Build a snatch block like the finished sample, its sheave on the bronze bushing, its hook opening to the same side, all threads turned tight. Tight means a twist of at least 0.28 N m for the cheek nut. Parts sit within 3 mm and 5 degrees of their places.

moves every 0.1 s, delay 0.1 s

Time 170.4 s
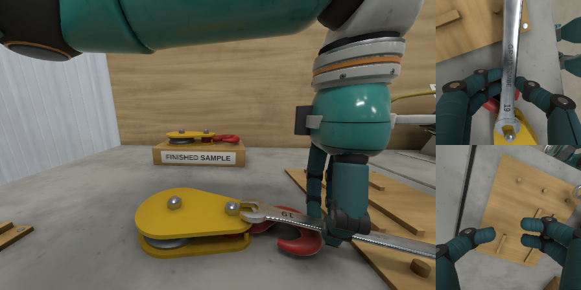C514 R596505293500600500406500465029t500476629i512522630m488522630e634460231 L533534286504600498458500409014t500516645i512485646m488485646e457477291 E504514

L504499512500487500500
L503499513500487500500
L502500511500489500500
L500500509500491500500
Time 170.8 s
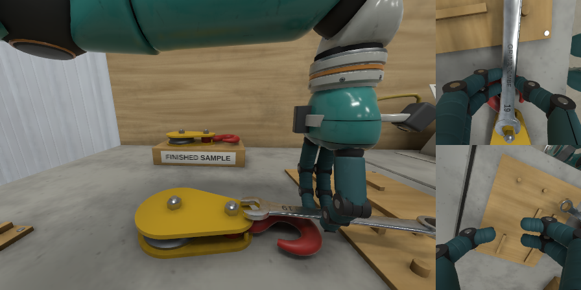C514 R596505293500600500406500465029t500476629i512522630m488522630e634460231 L534534291504600499478499403014t500516645i512485646m488485646e458476291 E504514

L500499506500493500500
L500499503
hold
hold
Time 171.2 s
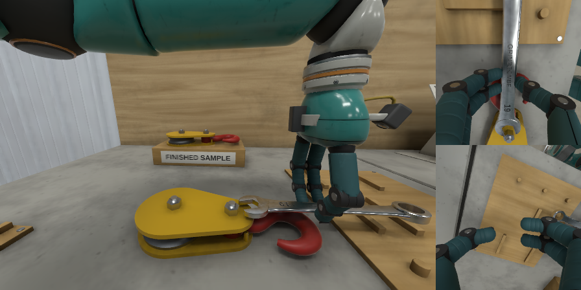C514 R596505293500600500406500465029t500476629i512522630m488522630e635460231 L535534294504600499488499401014t500516645i512485646m488485646e458476290 E504514

L499500501500501500500
L498500502500502500500
L498499502
L498499501
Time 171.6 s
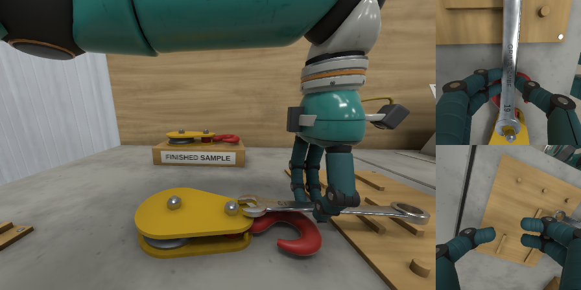C514 R596505293500600500406500465029t500476629i512522630m488522630e634460231 L534534295504600499486499401014t500516645i512485646m488485646e458476291 E504514

hold
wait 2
L499500501
L499501501
L498502500
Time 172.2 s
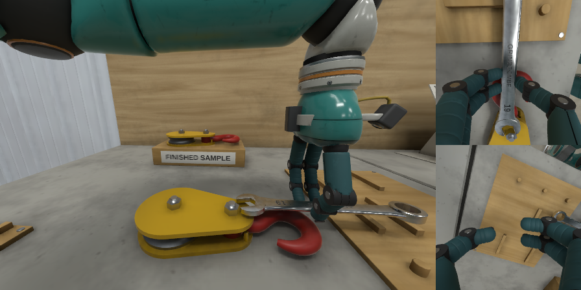C514 R596505293500600500406500465029t500476629i512522630m488522630e634460231 L534534295504600499486499401014t500516645i512485646m488485646e457476291 E504514

L498501500
L496500500
L495499499
L494499499
